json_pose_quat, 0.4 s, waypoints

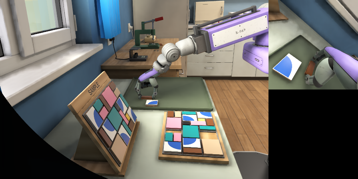R 638 128 800, 0 0 -100, 99 -11 0, 47, tips 15 15 122, 23 76 123, 6 76 123, -8 30 72, -17 30 63. Base. Camera 591 1180 1205, 9 -94 -33, -100 -8 -4
{"arm": {"position": [0.638, 0.128, 0.800], "rotation": [0.001, 0.744, 0.669, 0.002], "gripper": 0.047, "thumb": [0.015, 0.015, 0.122], "index": [0.023, 0.076, 0.123], "middle": [0.006, 0.076, 0.123], "ring": [-0.008, 0.030, 0.072], "little": [-0.017, 0.030, 0.063]}, "base": [0.000, 0.000, 0.000]}

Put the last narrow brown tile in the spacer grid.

{"arm": {"position": [0.638, 0.128, 0.813], "rotation": [0.001, 0.743, 0.669, 0.002], "gripper": 0.032, "thumb": [0.016, 0.028, 0.120], "index": [0.023, 0.071, 0.122], "middle": [0.006, 0.070, 0.122], "ring": [-0.008, 0.029, 0.066], "little": [-0.016, 0.030, 0.059]}}
